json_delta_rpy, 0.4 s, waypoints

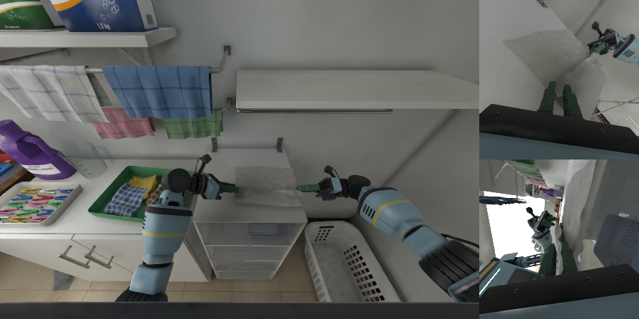R 519 -231 905, 0 100 -5, 37 -4 -93, 12. L 512 22 919, 29 -79 -54, -79 -51 33, 16. Base. Head 0 43. Camera 152 0 1398, 73 0 -68, 0 -100 0

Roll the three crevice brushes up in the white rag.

{"right": {"position": {"x": 0.2, "y": -40.6, "z": 2.1}}, "left": {"position": {"x": -3.3, "y": 39.0, "z": 22.7}, "rotation": {"roll": 0.0, "pitch": 0.1, "yaw": 0.0}}, "base": {"forward": 0.0, "left": 0.1, "turn_left": 0.0}, "head": {"pan": -0.1, "tilt": 0.0}}
